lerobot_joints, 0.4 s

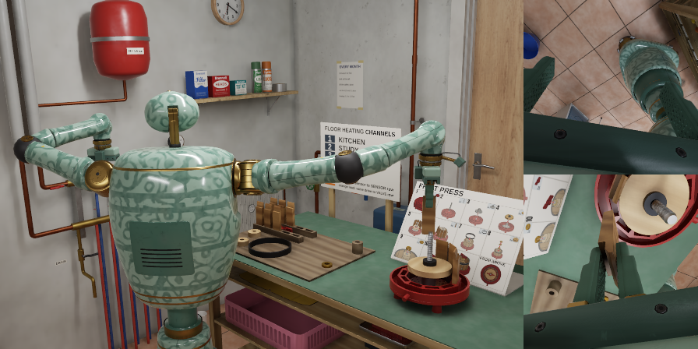R joints 76 118 -63 58 -133 128 -8, 72 -782 276, 2 0 -100, -100 9 -2, 13. L joints 155 73 -132 117 153 -121 81, 361 376 295, 0 0 -100, 0 -100 0, 110. Torso joints 384. Base. Camera -1484 -454 714, 97 12 -21, 11 -99 -3
{"right_j1.pos": 75.5, "right_j2.pos": 117.7, "right_j3.pos": -62.5, "right_j4.pos": 58.1, "right_j5.pos": -133.0, "right_j6.pos": 128.5, "right_j7.pos": -8.1, "right_grip.pos": 12, "left_j1.pos": 155.3, "left_j2.pos": 73.0, "left_j3.pos": -132.1, "left_j4.pos": 116.7, "left_j5.pos": 152.9, "left_j6.pos": -121.5, "left_j7.pos": 80.9, "left_grip.pos": 100, "t1.pos": 384.4, "forward.pos": 0.0, "left.pos": 0.0, "turn_left.pos": 0.0}

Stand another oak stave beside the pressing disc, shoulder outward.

{"right_j1.pos": 77.3, "right_j2.pos": 117.6, "right_j3.pos": -64.4, "right_j4.pos": 58.7, "right_j5.pos": -132.7, "right_j6.pos": 127.2, "right_j7.pos": -7.2, "right_grip.pos": 0, "left_j1.pos": 155.4, "left_j2.pos": 72.9, "left_j3.pos": -132.1, "left_j4.pos": 116.7, "left_j5.pos": 152.9, "left_j6.pos": -121.5, "left_j7.pos": 80.9, "left_grip.pos": 100, "t1.pos": 384.4, "forward.pos": 0.1, "left.pos": 0.1, "turn_left.pos": 0.0}
